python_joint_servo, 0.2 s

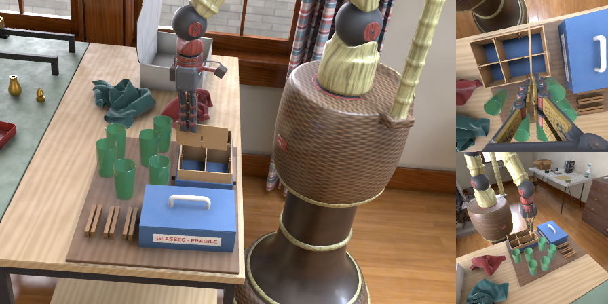R joints -5 11 33 101 3 38 32, 517 49 952, -5 3 -100, 49 87 0, 2. Torso joints 261. Camera 928 1211 1729, -34 -75 -57, -93 35 11
arm.servo_j([-0.082, 0.185, 0.580, 1.759, 0.050, 0.665, 0.553])
arm.gripper.move(0.002)
torso.move(0.261)

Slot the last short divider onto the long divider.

arm.servo_j([-0.069, 0.178, 0.608, 1.789, 0.052, 0.623, 0.414])
arm.gripper.move(0.000)
